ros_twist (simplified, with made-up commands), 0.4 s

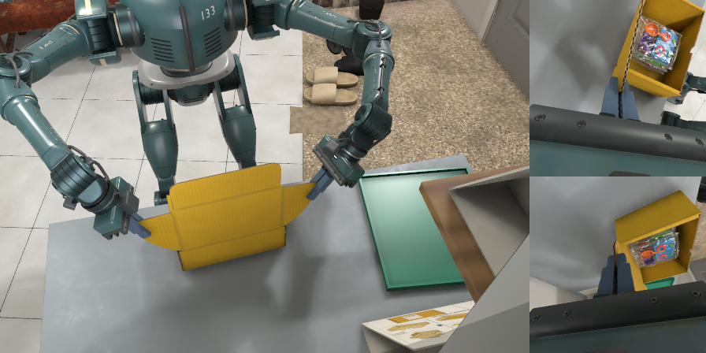R 599 -177 933, 9 42 -90, -98 20 -1, 2. L 592 190 929, 15 -63 -76, -97 -23 0, 2. Base. Camera 1205 -64 1824, -60 15 -79, 25 97 -1

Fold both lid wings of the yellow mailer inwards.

right_twist: {linear: {x: -0.046, y: 0.016, z: 0.000}, angular: {x: 0.01, y: 0.00, z: -0.69}}
right_gripper: {position: 0.000}
left_twist: {linear: {x: -0.046, y: -0.018, z: 0.000}, angular: {x: 0.00, y: 0.00, z: 0.68}}
left_gripper: {position: 0.000}
cmd_vel: {linear: {x: 0.000, y: 0.000}, angular: {z: 0.000}}
